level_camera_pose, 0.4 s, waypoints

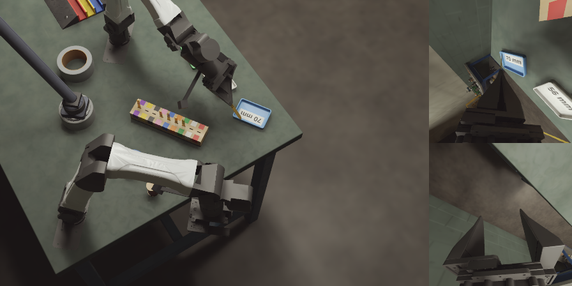R -15 1353 477, 6 100 5, 15 -6 99, 75. L 72 1376 820, 73 62 -28, -35 70 63, 0. Camera 1475, 2 89 45, 100 -2 0
R496838369506600505515494599075 L518844455573562472465570563000

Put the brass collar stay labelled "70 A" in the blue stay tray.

L526848460586548482458586531000
